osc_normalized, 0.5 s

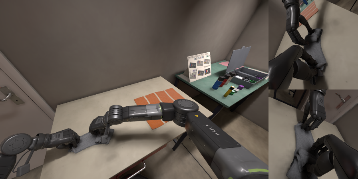R 346 203 179, 1 9 -100, 15 98 9, 40, tips 15 18 124, 21 73 125, 4 72 125, -12 71 122, -28 74 109. L 289 325 164, 6 -8 -100, -55 83 -10, 2, tips 14 -35 125, 22 -50 126, 6 -53 126, -13 -48 122, -28 -49 109. Base. Camera 92 1 713, 78 -1 -63, -2 -100 0

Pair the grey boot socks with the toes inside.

[0.236, -0.352, 0.263, -0.017, -0.006, -0.263, 0.25, 0.007, 0.038, 0.004, 0.000, -0.006, 0.000, 0.000, 0.000, 0.000, 0.000, 0.000, 0.000, 0.000, 0.000, 0.000, 0.118, -0.182, 0.346, 0.011, 0.009, -0.151, 1.00, 0.000, 0.000, 0.000, 0.000, 0.000, 0.000, 0.000, 0.000, 0.000, 0.000, 0.000, 0.000, 0.000, 0.000, 0.000, 0.000, 0.000, 0.000]
